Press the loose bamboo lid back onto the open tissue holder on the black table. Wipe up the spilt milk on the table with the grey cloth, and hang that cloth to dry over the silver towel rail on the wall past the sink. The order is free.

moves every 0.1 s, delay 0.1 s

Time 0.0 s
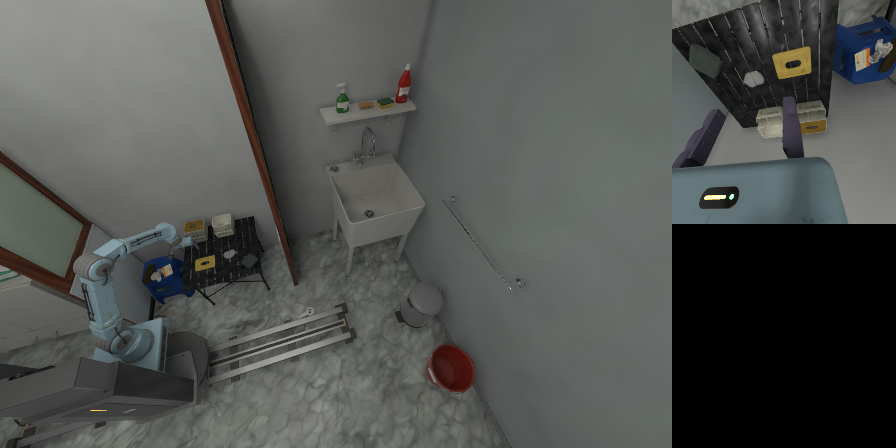C553 R277818438500600499405500470072e252730370

hold
R500505501500497500500
R499513502500491500495
R498520503500486500500
R498524504500483500500
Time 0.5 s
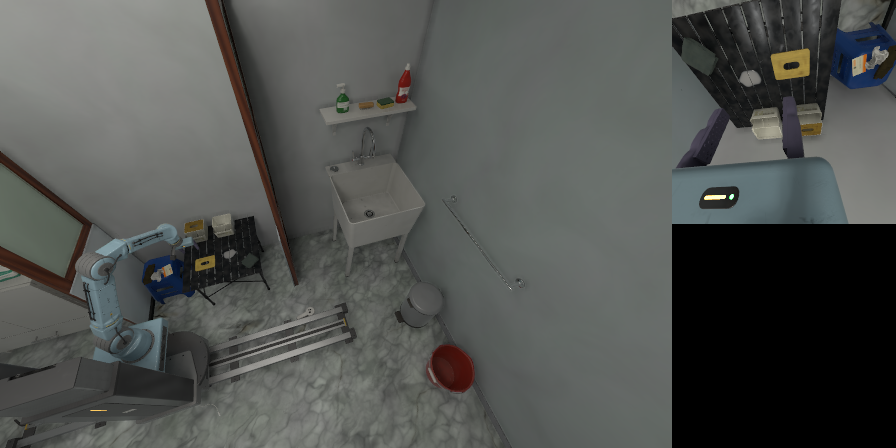C553 R277821439500600499408500462067e253731372

R498527504500482500500
R498528504500481500495
R497527504500481500500
R498527504500481500497
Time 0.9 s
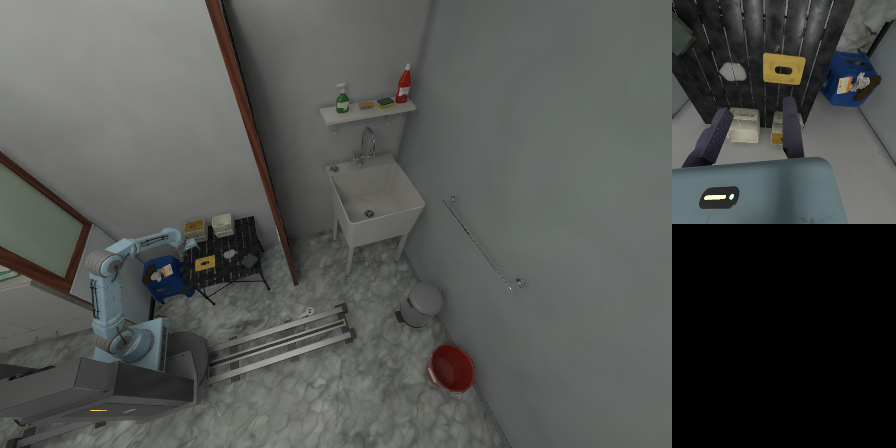C553 R276833441500600499422500438062e256735377

R498527504501481500500
R498527504501481500497
R497526504500482500500
R498527504500482500500
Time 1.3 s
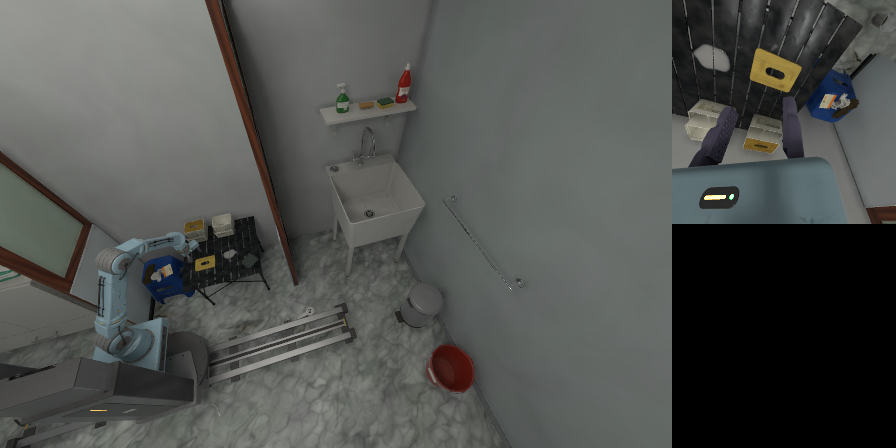C553 R275844443500600500443500418056e260739382

R498527504500482500500
R498527504500481500495
R497527504501481500500
R498527504501482500497
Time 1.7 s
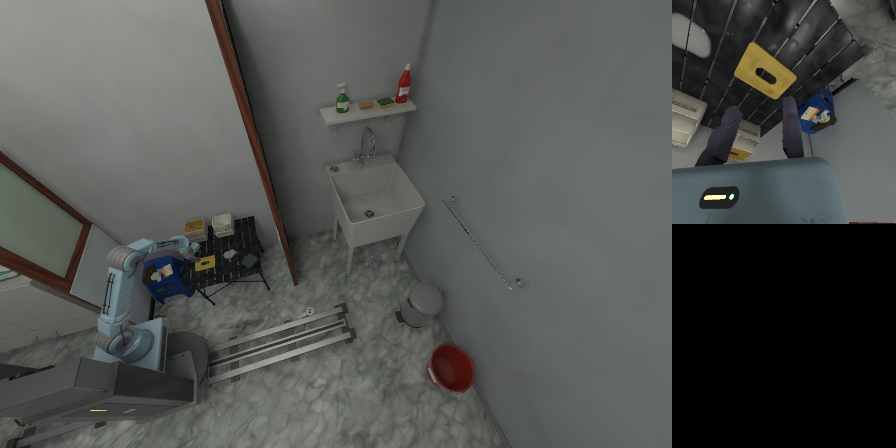C553 R273856444500600499468499405051e264746388

R498529504500481500500
R498529504500481500500
R498532503500481500500
R498534504500482500500
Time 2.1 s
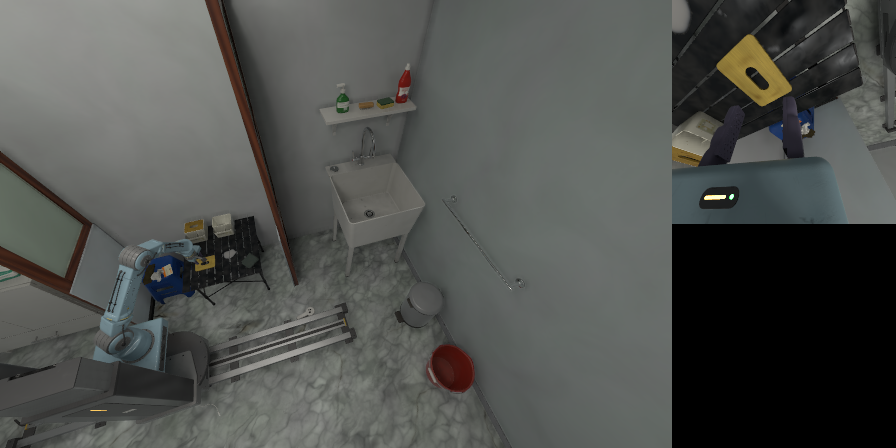C553 R272870446500600499499499400047e269756396

R498537504500482500500
R498538503501482500500
R498533502501485500500
R499524502500490500500
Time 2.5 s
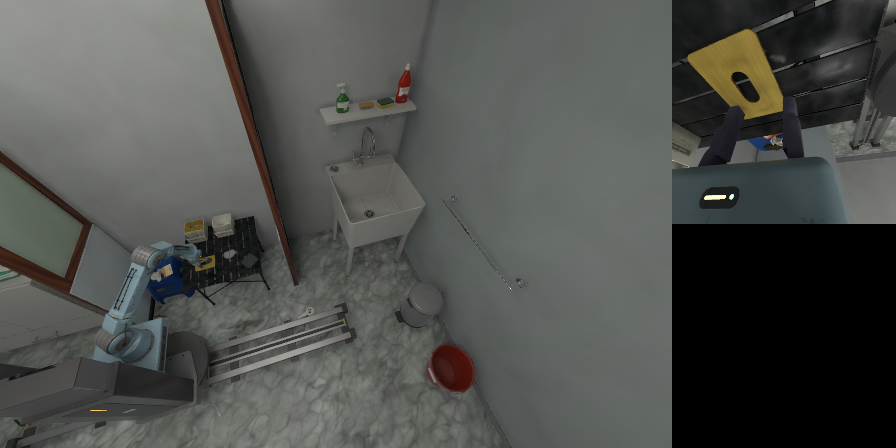C553 R272886447500600500525500403047e272767403

R500514501500495500500
R500505500
hold
R500500500
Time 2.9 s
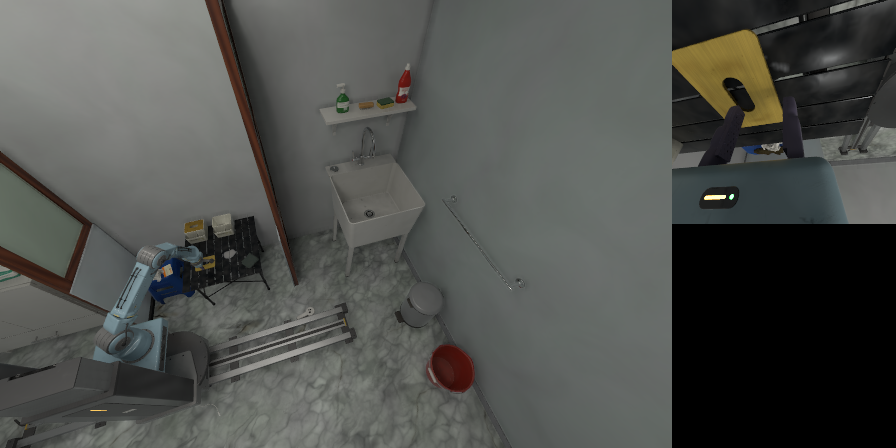C553 R271890448500600500529500404047e273770404

hold
R500502501
R500504501
R500505501
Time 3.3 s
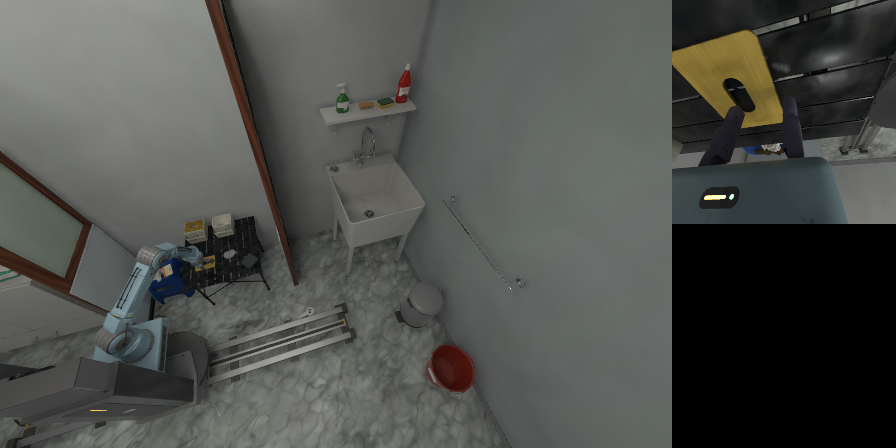C553 R271891448500600500529500404047e273771404

R500505501
R500505501
R500505501
R500506501
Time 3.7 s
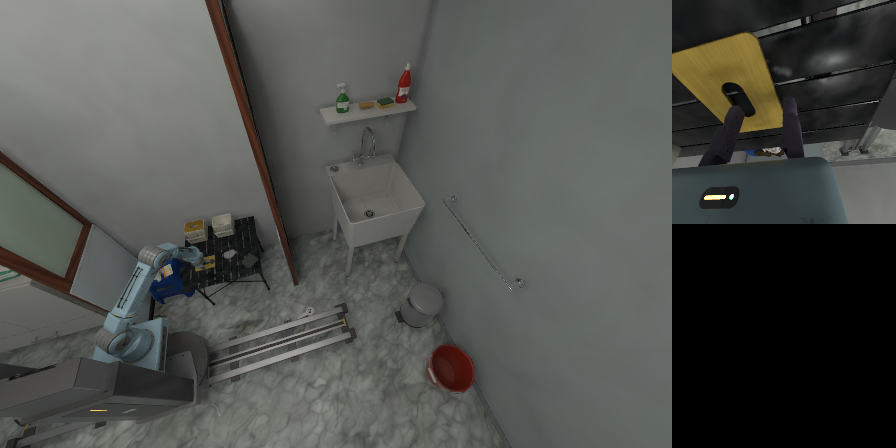C553 R271893448500600500529500404047e273772405

R500506501
R500506500
R500505500
R500505501
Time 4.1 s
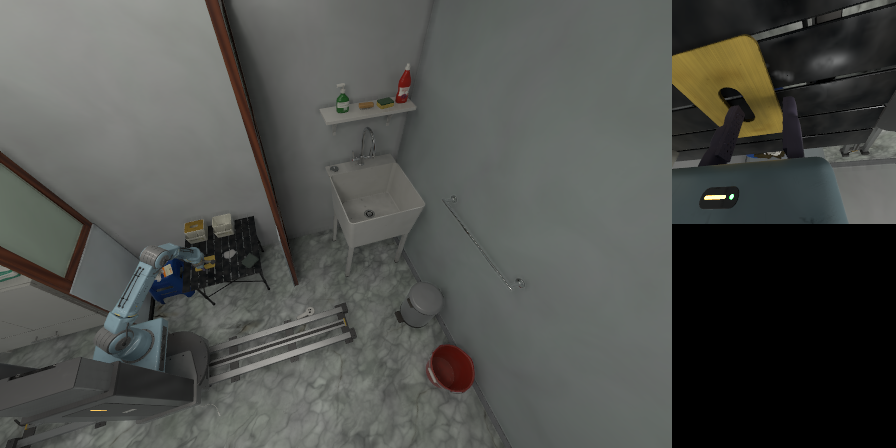C553 R271895449500600500529500404047e273774406

R500505501
R500505500
R500505500
R500505500
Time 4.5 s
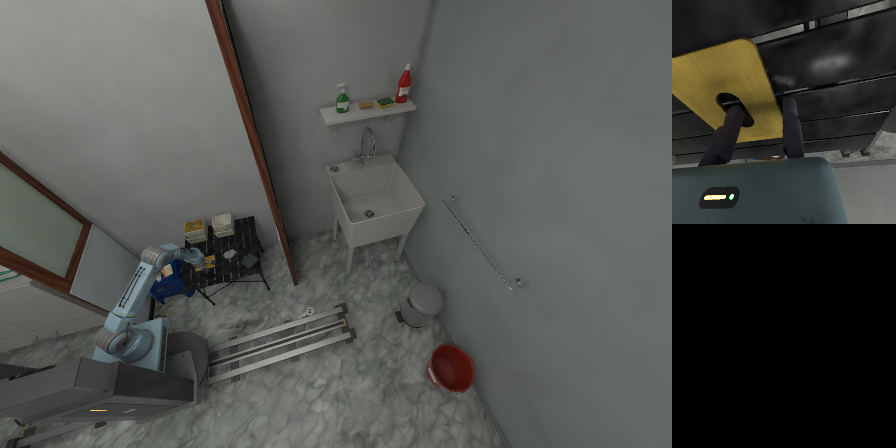C553 R271897449500600500529500404047e273776407

R500504500500499500500
R500504500
R500504500
R500500500
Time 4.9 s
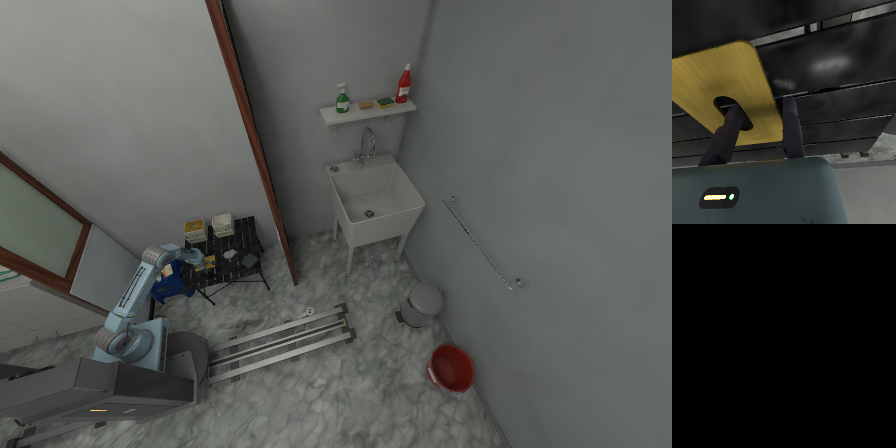C553 R271898449500600500530500405047e273777408

hold
hold
hold
hold
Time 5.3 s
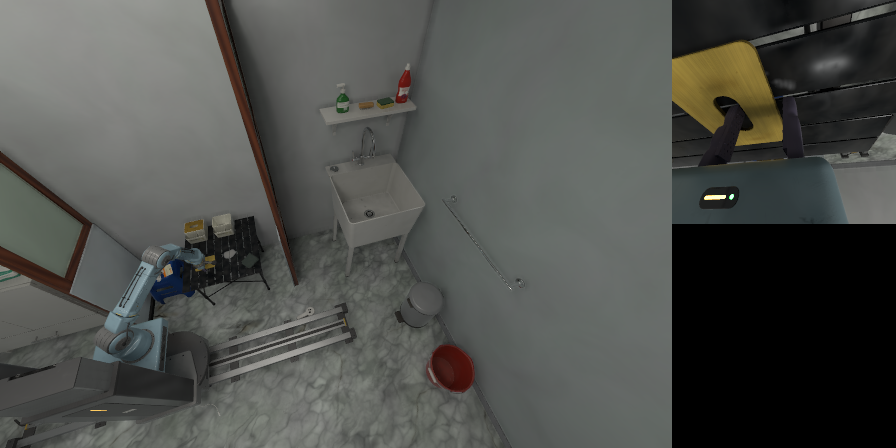C553 R271898449500600500530500405047e273777408

hold
R499499501500500500493
R499497502500500500484
hold
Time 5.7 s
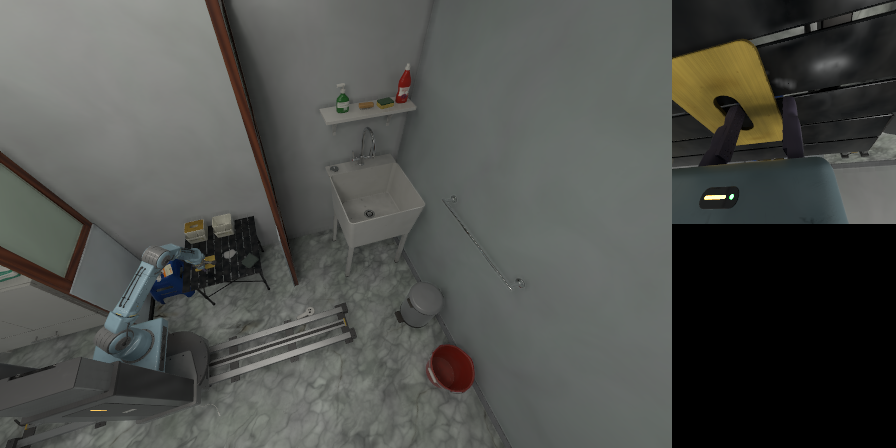C553 R271898449500600500530500405039e273777408

R500499501
hold
hold
hold
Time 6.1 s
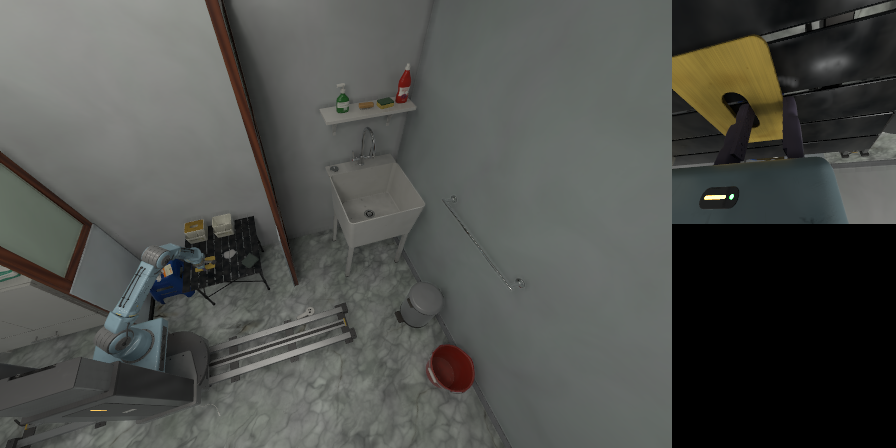C553 R271898450500600500530500405035e273777408

R500493500
R500484500
R500472501
R499462503
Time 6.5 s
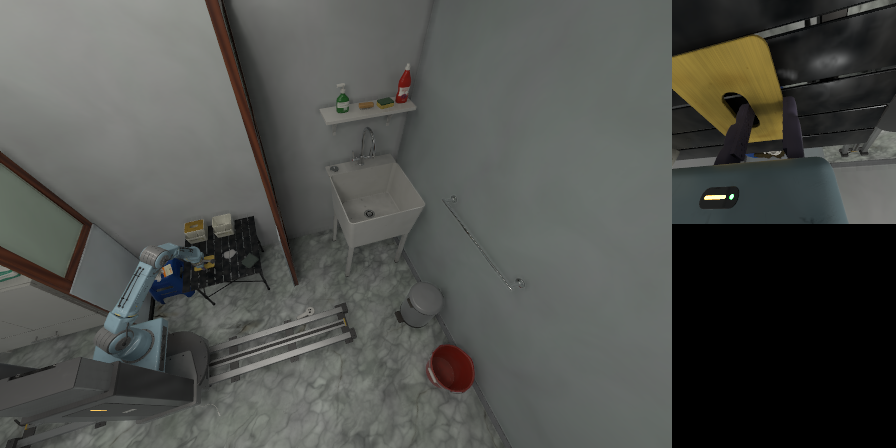C553 R271893449500600500530500405035e273775406

R498455507
R497454509
R497456510
R497462510
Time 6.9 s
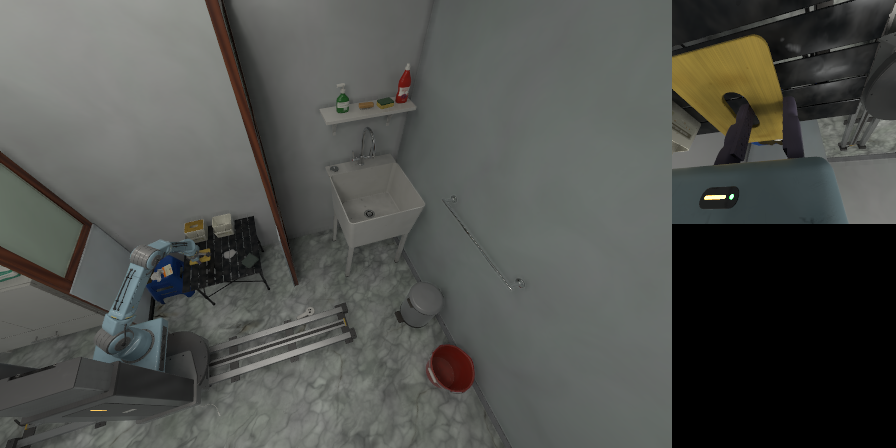C553 R270872453500600500530500405035e271761398

R498472507
R499481505
R499491502
hold
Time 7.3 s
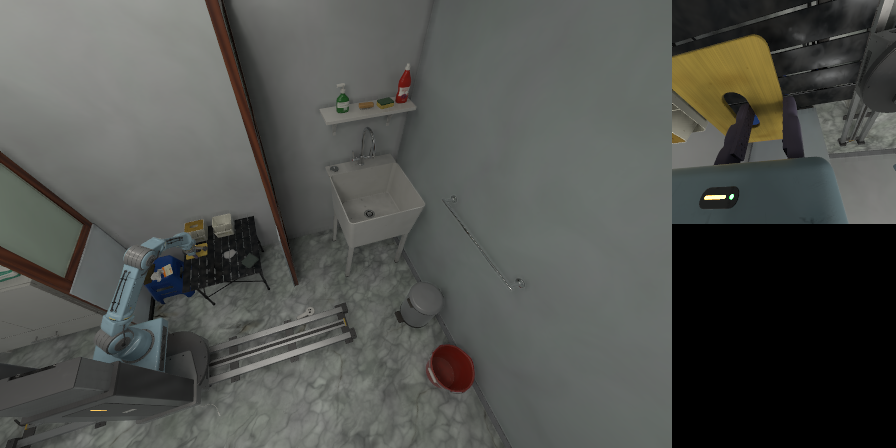C553 R269863455500600500530500405035e270757396

hold
hold
B500497501
B500490504
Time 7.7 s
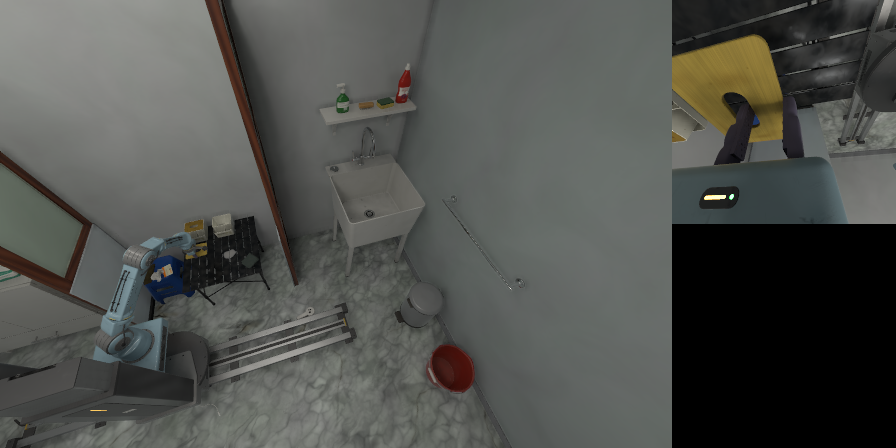C553 R269863455500600500530500405035e270757396

B500478507
B500466511
B499456514
B499449517
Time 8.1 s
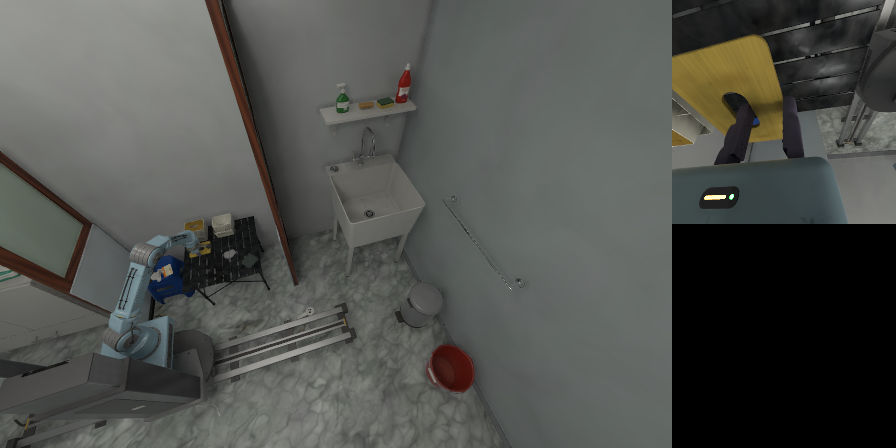C553 R276863459500600500533500405035e276757399

B499443520
B497438521
B495437521
B495437521
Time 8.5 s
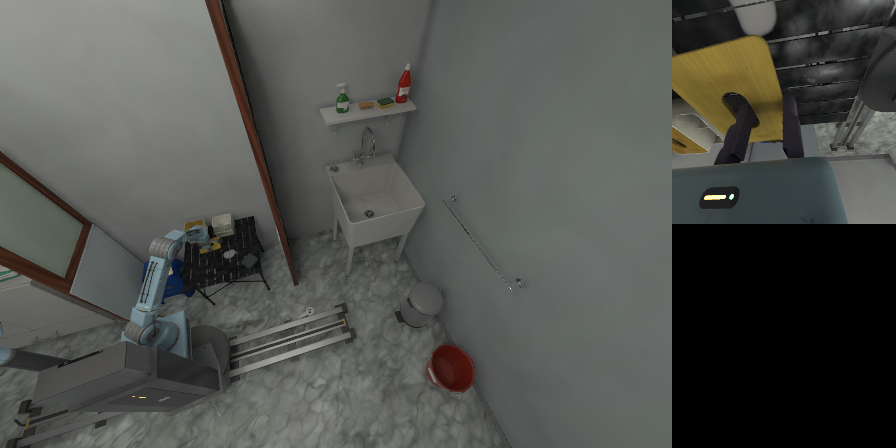C553 R294863469500600500539500408035e300757410

B495439521
B494443520
B493449517
B494459514
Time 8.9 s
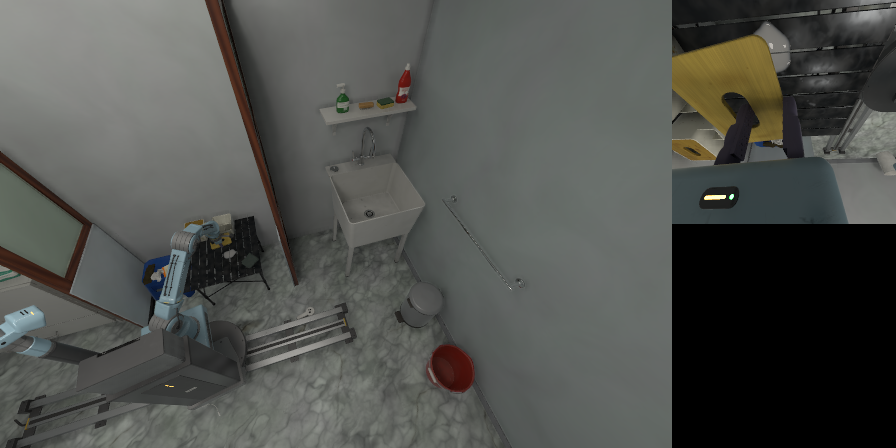C553 R307863476500600500544500410035e314757417

B495469511
B496478508
B498489504
hold
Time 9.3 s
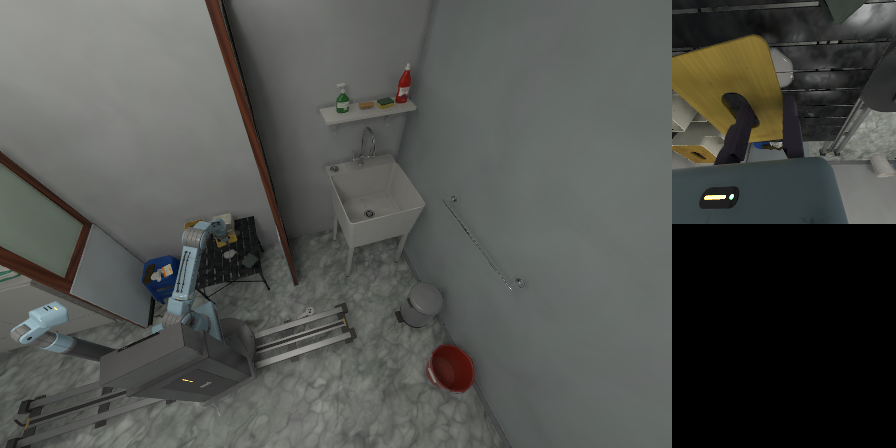C553 R315863480500600500546500411035e326757422

hold
hold
hold
R495500507500501500500
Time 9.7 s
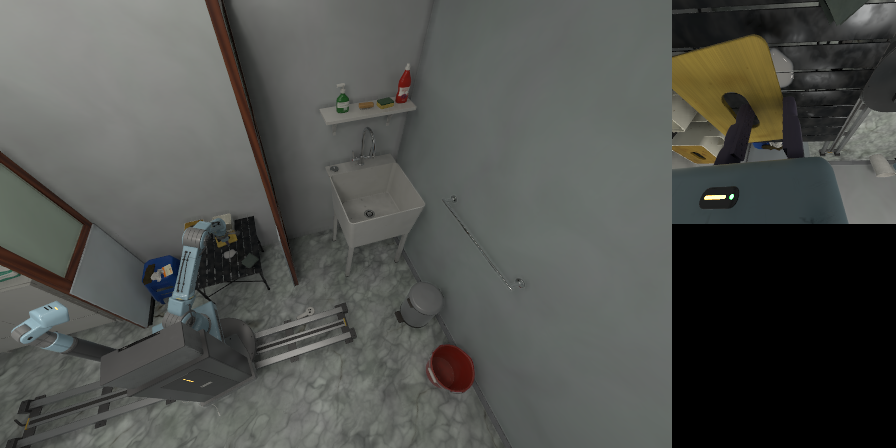C553 R315863480500600500546500411035e326757422

R489501515501503501500
R481502526502504501500
R476501534502505502500
R471502540502507502500
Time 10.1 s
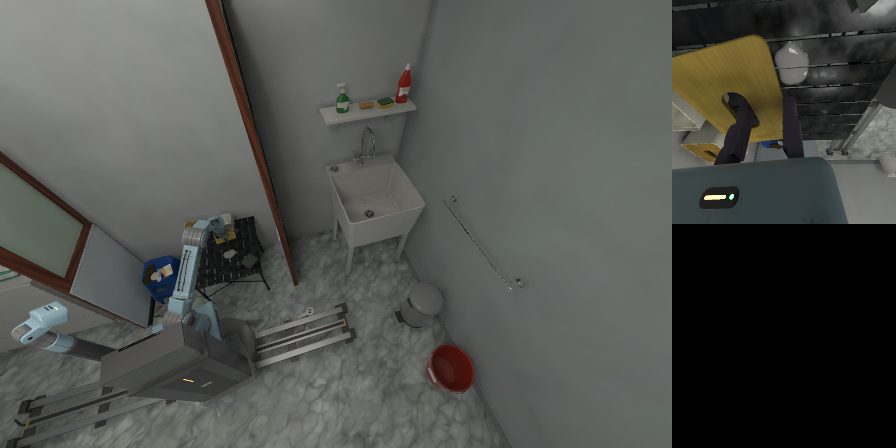C553 R309863488499600501542502409035e323760425

R471503542503507502500
R469503544503507502500
R471503542503507502500
R475505539503505502500
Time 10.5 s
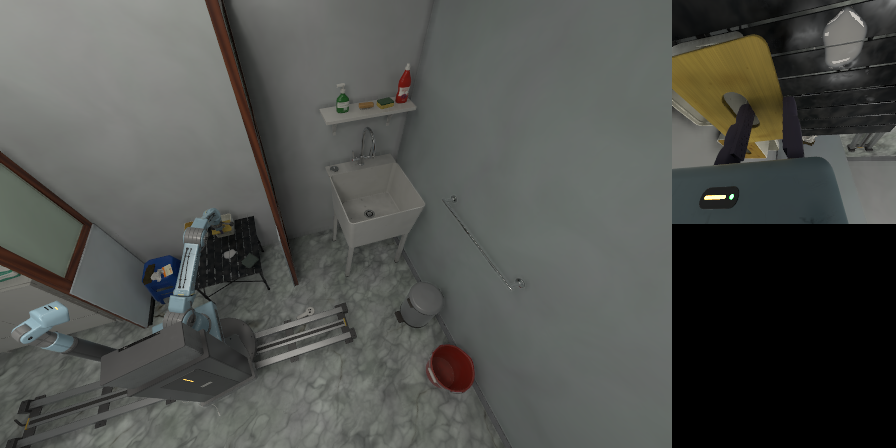C553 R296865507496600505532506406035e314772434

R480507536502504502500
R485509532
R488510528
R492510523
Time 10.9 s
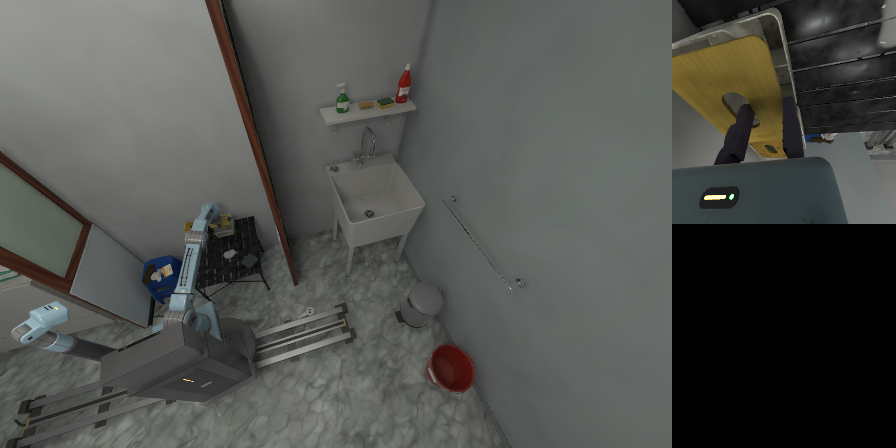C553 R287868523495600507528508404035e304795443

R495508517501501500500
R497504510
hold
hold
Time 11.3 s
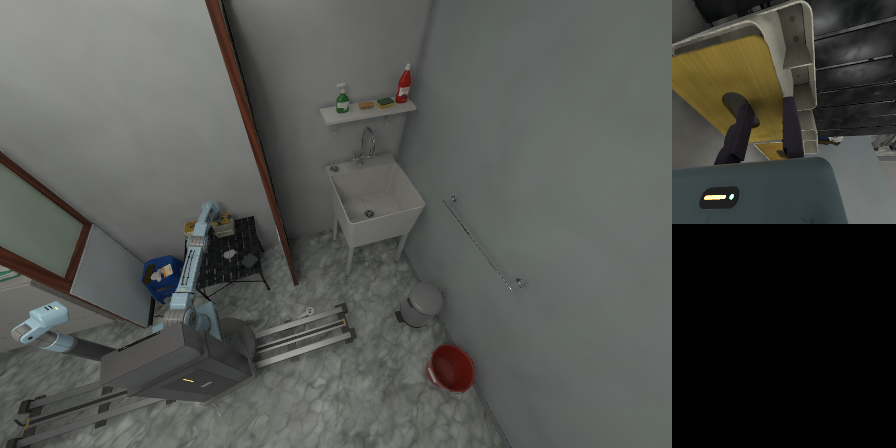C553 R286871528495600508527509404035e300806444

hold
hold
R500501501500499500500
R500502503
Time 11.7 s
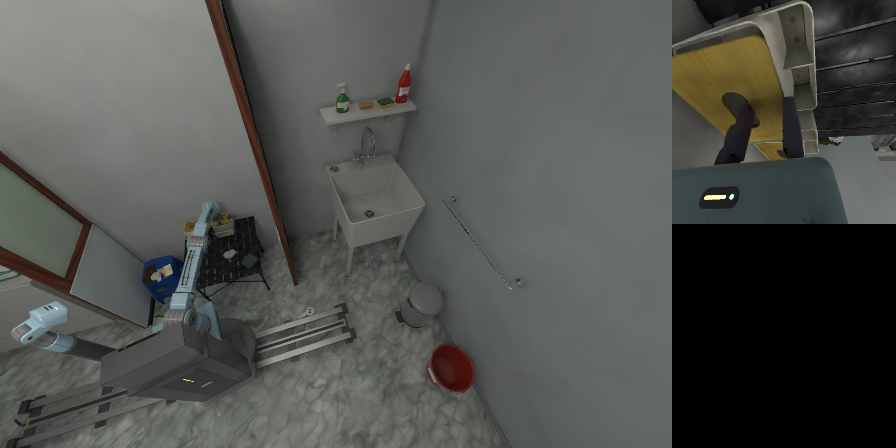C553 R286871528495600508527509404035e300806444

R500504504
R500504503500499500500
R500504503
R500504502e492528500
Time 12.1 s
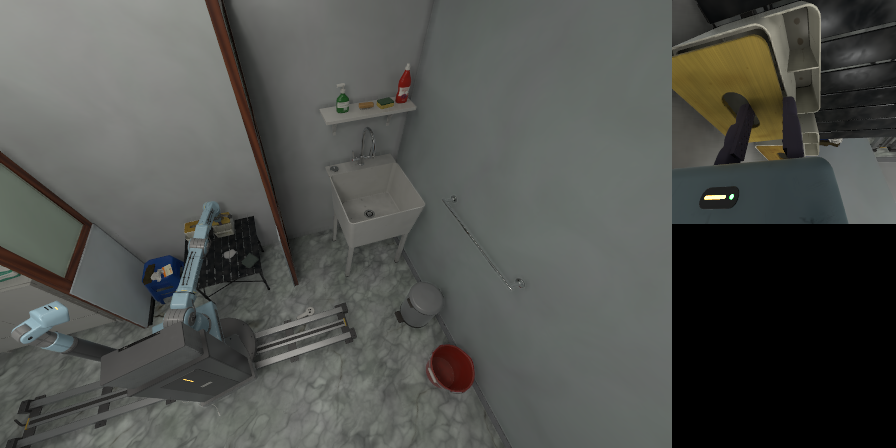C553 R286872529494600507528509404035e298812445

R500505500e494526501
R500504500e497515500
R500504500e500505500
R500503500e501498501
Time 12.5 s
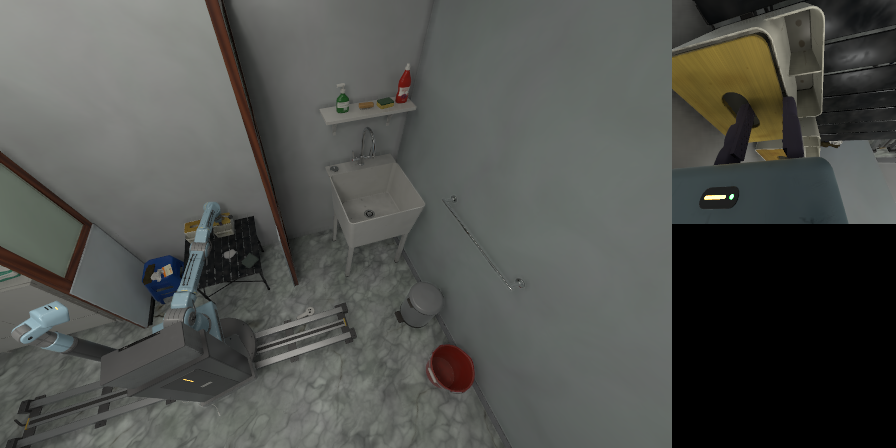C553 R286874530495600507528509405035e296822445

R500503500e502497499
R500502500
R500503500e500504500
R500500500e500502500
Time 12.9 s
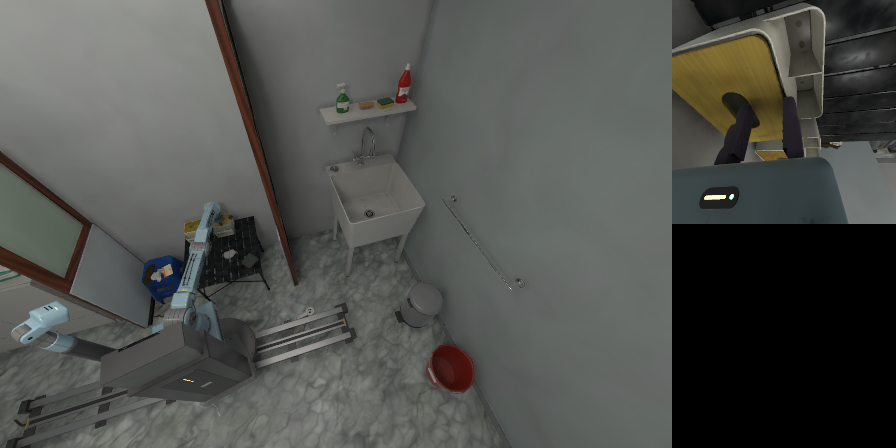C553 R286875530495600507528509404035e296822445

Re500501500
hold
hold
hold
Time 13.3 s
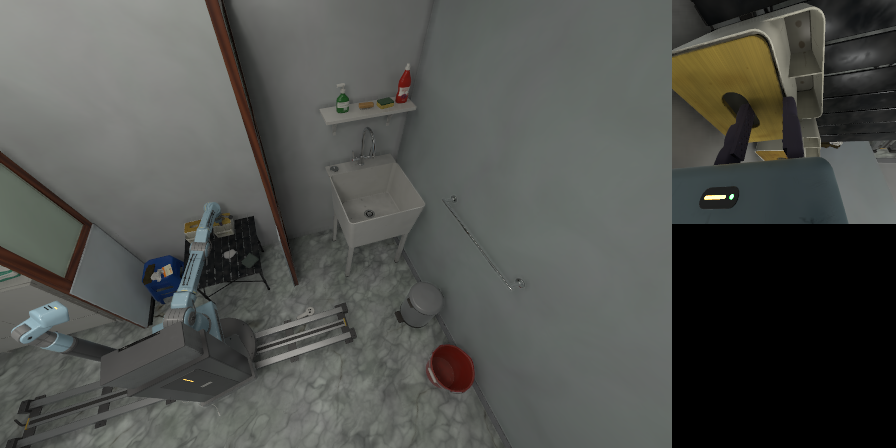C553 R286875530495600507528509404035e296822445

hold
hold
R500499500e501495501
R501499499e504488501
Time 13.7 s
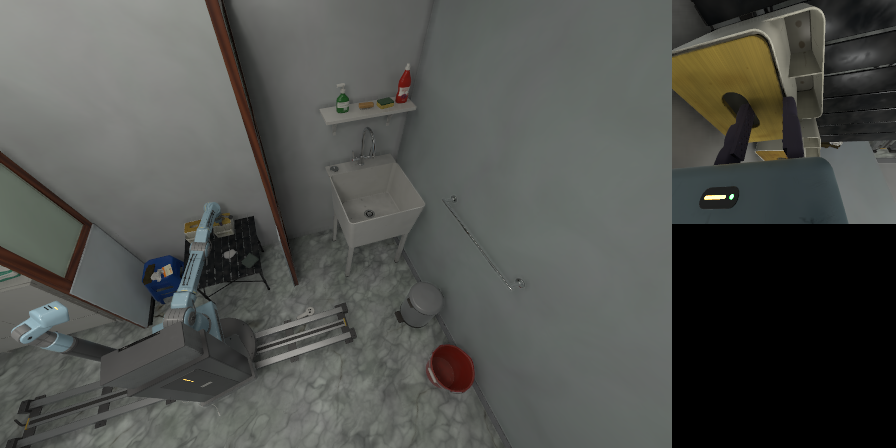C553 R286875530495600507528509404035e296821445

R503499499
R503500498
R503499497
R501500497
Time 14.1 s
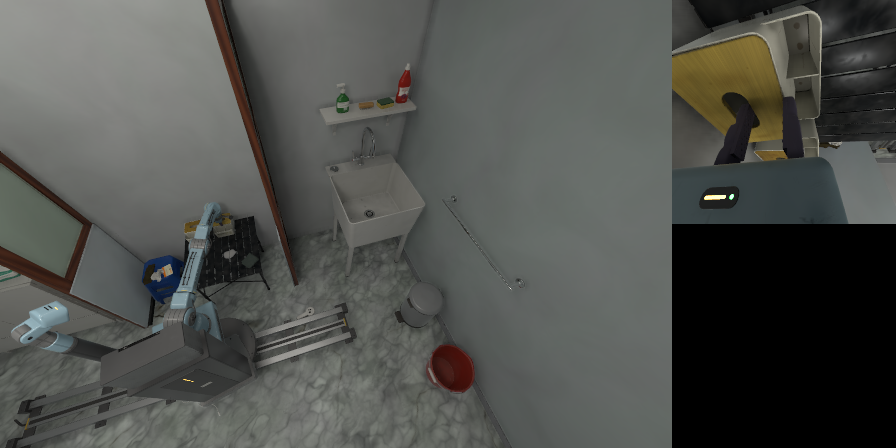C553 R287875529494600507528509405035e299812445

R501500499500500499510
R500500500500500499505
hold
hold
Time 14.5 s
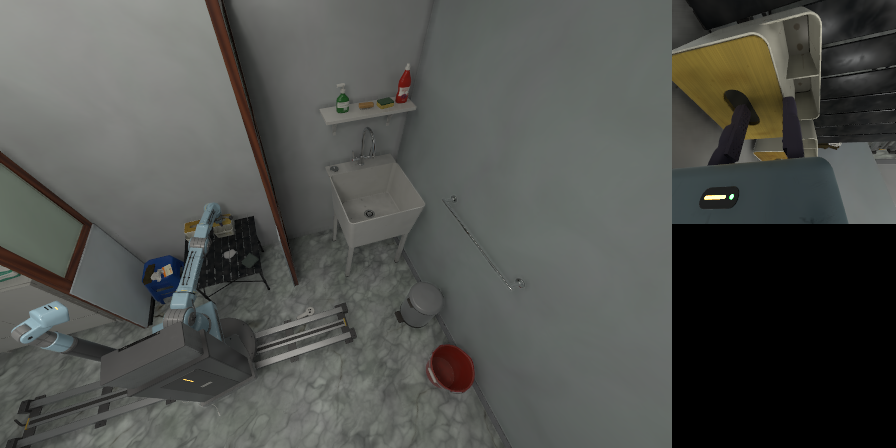C553 R287874529495600507528509404040e300810445

R500500500
hold
hold
R501498499499500500503
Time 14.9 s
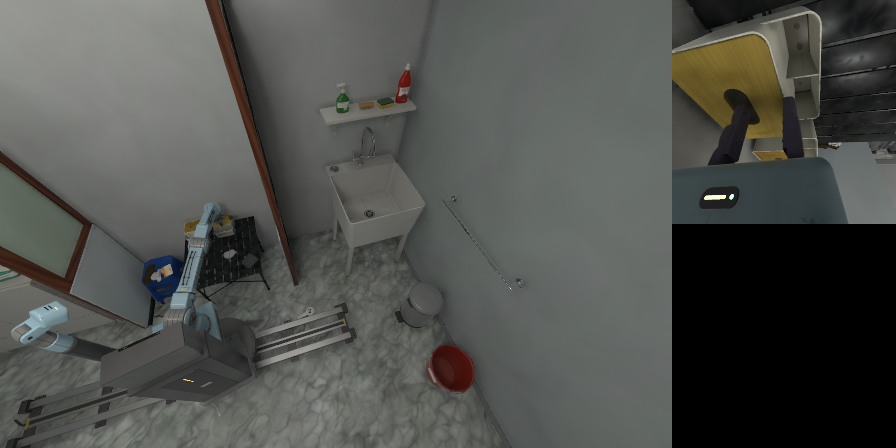C553 R287874529495600507528509404040e300810445

R501497497499500499507
R502498495498501498500
R502500494498501498500
R501503495498501498500
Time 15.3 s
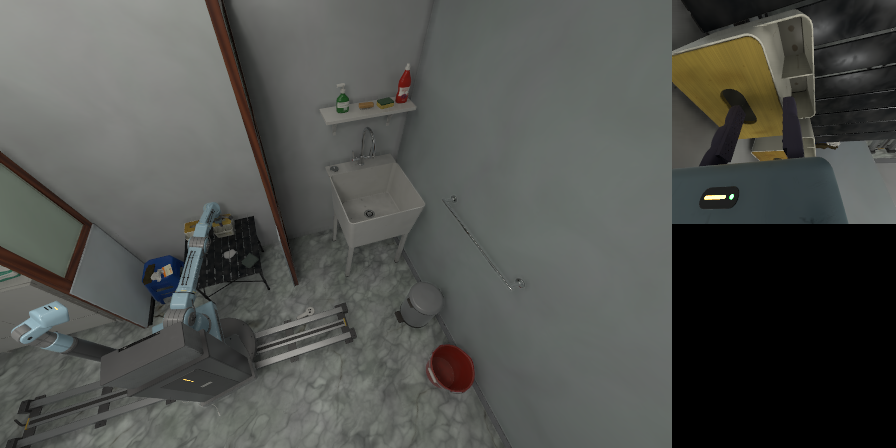C553 R288874527497600505528506404047e300808445

R501503497
R500506499
R500506500500500500493
hold
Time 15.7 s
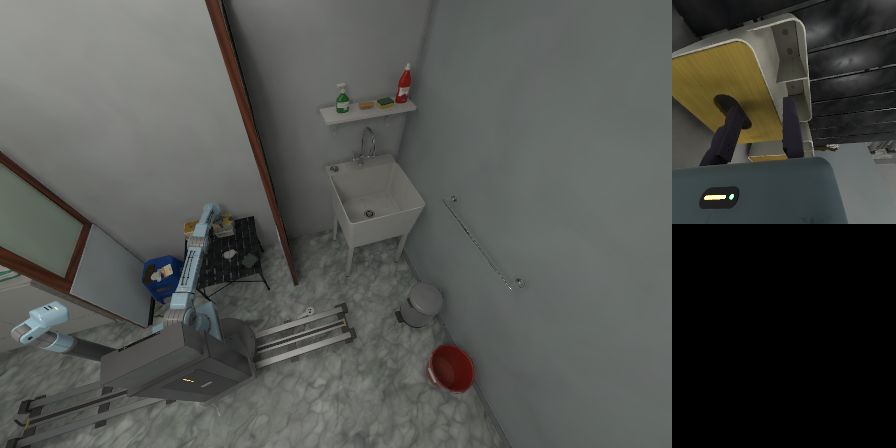C553 R288876526499600504527504404046e300808445

R499501502500500500489
hold
R499500502
hold
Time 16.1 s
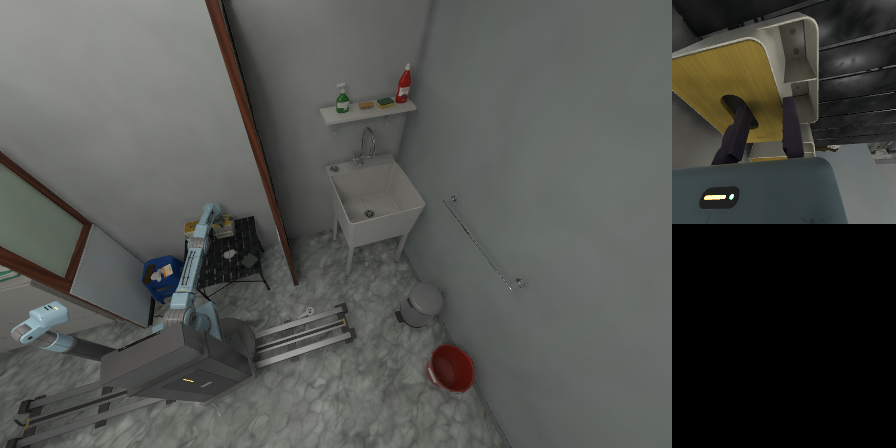C553 R288876527499600504527504404037e299811445

R500500501500500500508
R500500499
hold
R501500499
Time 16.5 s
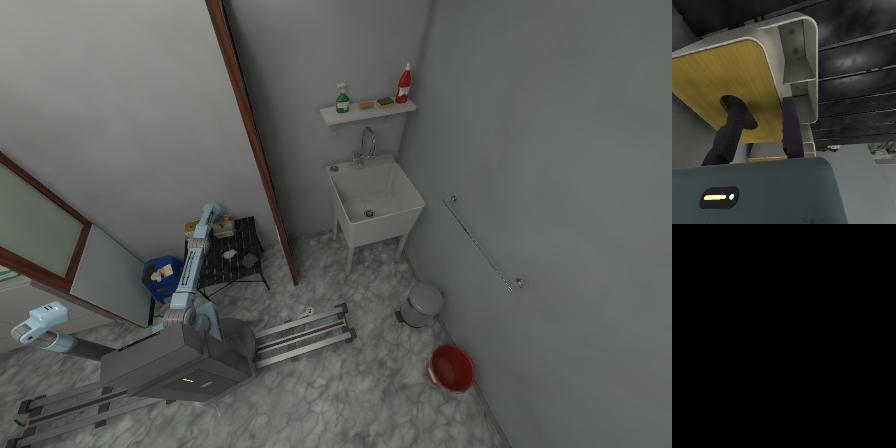C553 R288876527499600504527504404045e299811445

hold
hold
hold
hold
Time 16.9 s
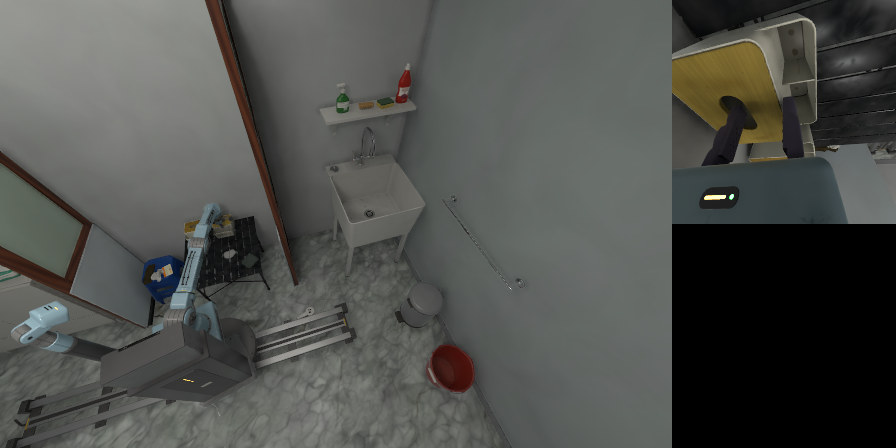C553 R288876526499600504527504404045e299810445

hold
R500494500
R500489501
R498488505503500501500
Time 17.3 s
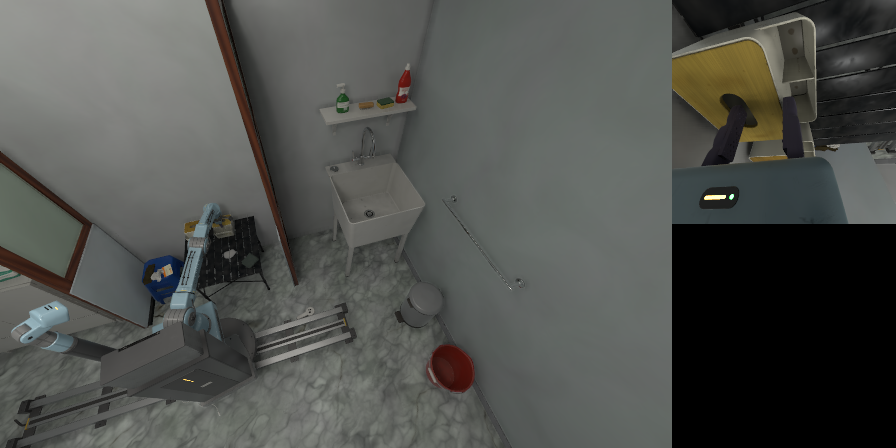C553 R288875527499600504527504404045e299810445

R496493510506500502500
R496497512507500502500
R496503510506500501500
R497507506
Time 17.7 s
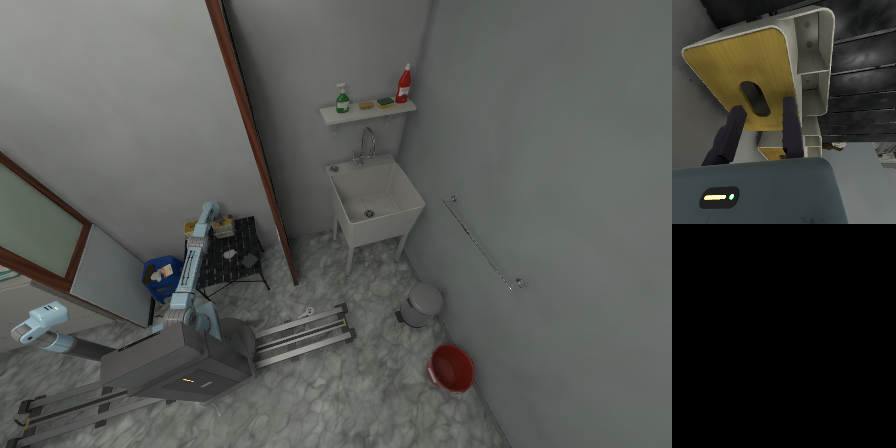C553 R286873531496599513527513405045e299808445

R499508502
R500510500
R501511499
R501515498500500500500
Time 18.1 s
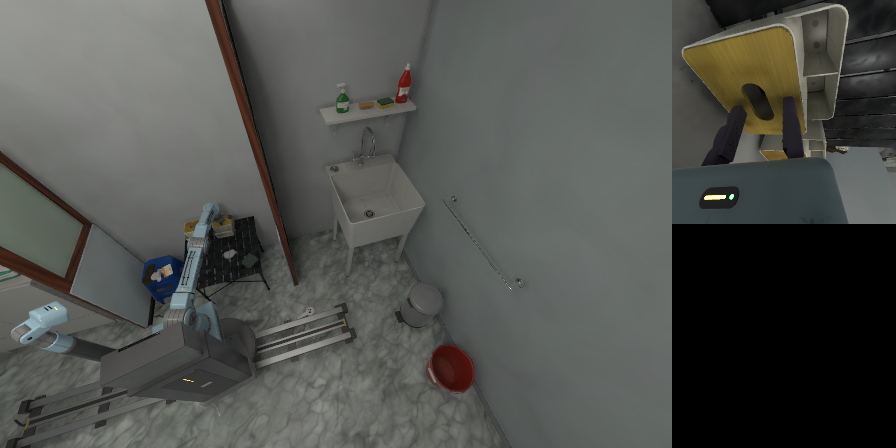C553 R286874532496599514527515405045e299810445

R501518498
R501519498
hold
hold
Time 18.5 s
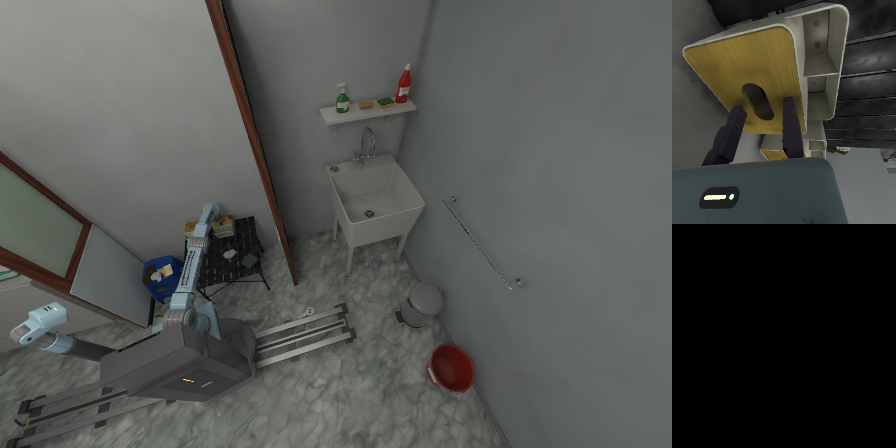C553 R286874531496599515527516405045e299808445

R501524497
R501528497
R501530496
R501532496
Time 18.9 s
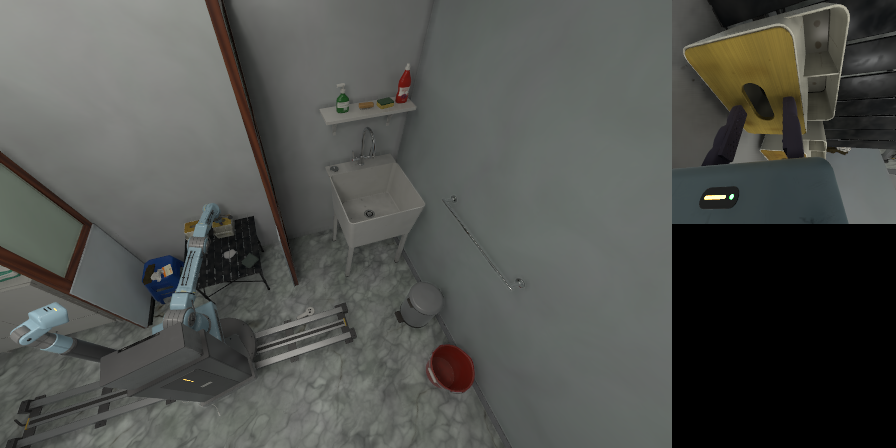C553 R286874531496599516527517405045e299808445

hold
R501531496
R501524497
R501515498
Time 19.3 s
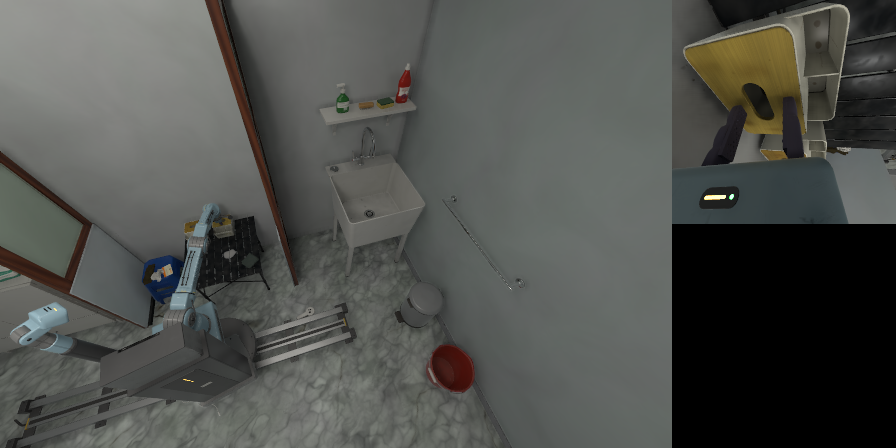C553 R286874531496599516527517405045e300808445

R500503499498500500500
R500491500499501500500
R502484495500503500500
R504481488501506500500
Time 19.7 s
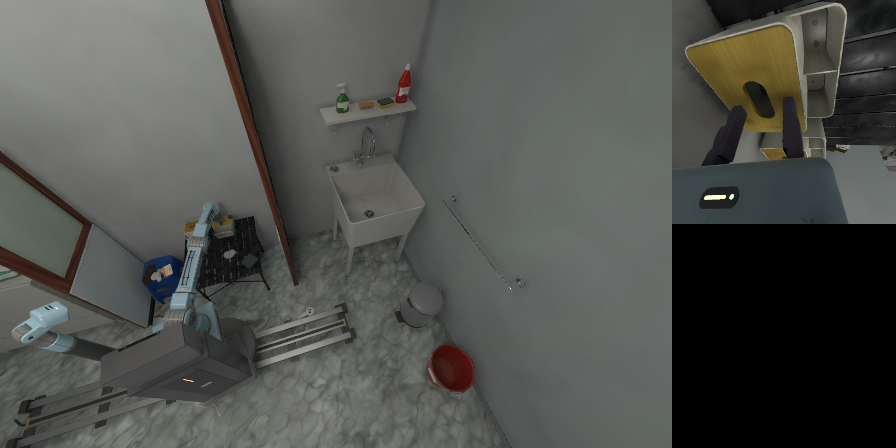C553 R286872531496599514526515405045e299808445

R506484483500508500500
R509488477500510500500
R511491472500513500500e506452484
R514493469500515500500
